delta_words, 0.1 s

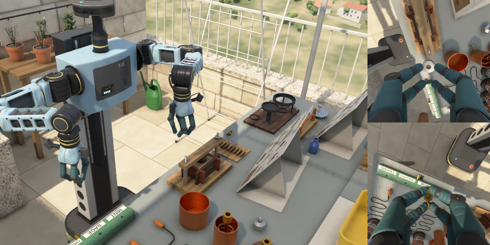R -323 767 888, 0 100 0, 26 0 97, 0, tips 18 -7 130, 19 6 130, -19 6 131, -19 -7 130. L 11 716 1096, 0 100 0, 59 0 -81, 19, tips 18 17 131, 19 -18 131, -19 -13 130, -19 13 129. Base. Camera 1008, 1 53 85, 100 -3 0

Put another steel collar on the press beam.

R right 4 tipaway 0t501524485i500461467m500460464r500539467 L right 4 down 1 tipaway 0 close 15t500497499i500506499m500500500r500500500 B501501500
